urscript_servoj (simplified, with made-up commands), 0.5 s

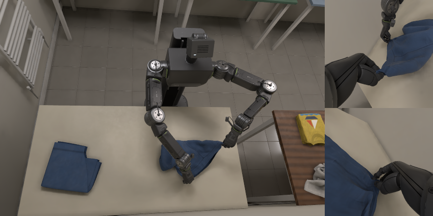R joints 89 8 -114 51 -89 35 -159, 692 -14 33, 0 0 -100, 89 46 0, 0, tips 15 41 101, 25 46 105, 4 47 105, -11 42 102, -23 44 92. L joints 96 66 -94 116 78 -57 26, 511 213 160, 0 -1 -100, -88 48 0, 0, tips 16 -41 101, 14 -53 106, 4 -42 103, -10 -42 102, -23 -44 92. Torso joints 657. Base. Camera 827 -359 1445, -40 14 -91, 7 99 12
right: servoj([1.5523, 0.1469, -1.9842, 0.8874, -1.5503, 0.6141, -2.7757])
right: rq_move(255)
right: set_thumb([0.015, 0.041, 0.101])
right: set_index([0.025, 0.046, 0.105])
right: set_middle([0.004, 0.047, 0.105])
right: set_ring([-0.011, 0.042, 0.102])
right: set_little([-0.023, 0.044, 0.092])
left: servoj([1.6836, 1.1461, -1.6325, 2.0318, 1.3624, -0.9907, 0.4617])
left: rq_move(255)
left: set_thumb([0.016, -0.041, 0.101])
left: set_index([0.014, -0.053, 0.106])
left: set_middle([0.004, -0.042, 0.103])
left: set_ring([-0.010, -0.042, 0.102])
left: set_little([-0.023, -0.044, 0.092])
set_torso([0.657])
set_base([0.000, 0.000, 0.0000])

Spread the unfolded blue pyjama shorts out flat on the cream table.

right: servoj([1.7451, 0.3127, -2.0509, 1.2170, -1.6085, 0.6565, -2.5610])
right: set_thumb([0.017, 0.063, 0.087])
right: set_index([0.016, 0.031, 0.098])
right: set_middle([0.004, 0.039, 0.101])
left: servoj([1.7283, 1.1302, -1.6047, 2.0579, 1.3641, -1.0653, 0.5430])
left: set_thumb([0.017, -0.062, 0.089])
left: set_index([0.017, -0.031, 0.097])
left: set_middle([0.004, -0.037, 0.101])
left: set_ring([-0.010, -0.043, 0.102])
left: set_little([-0.023, -0.045, 0.092])
